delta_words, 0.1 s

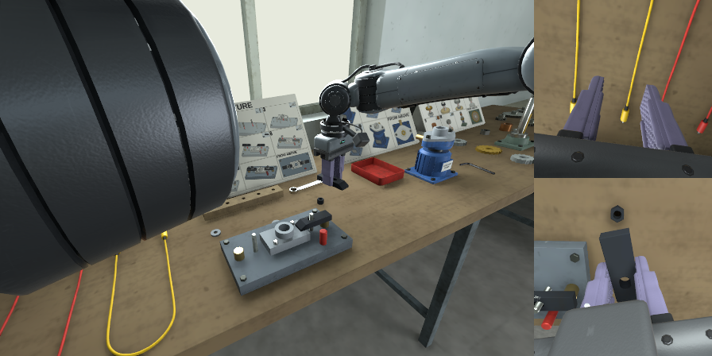R 152 315 590, 0 100 0, 80 -1 60, 26. L -319 259 356, 0 100 0, -91 0 -42, 40. Base. Camera 414, -3 46 89, 100 7 0

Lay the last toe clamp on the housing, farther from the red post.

R left 39 up 1 near 32 ccw 14 close 26 L right 0 B500500500
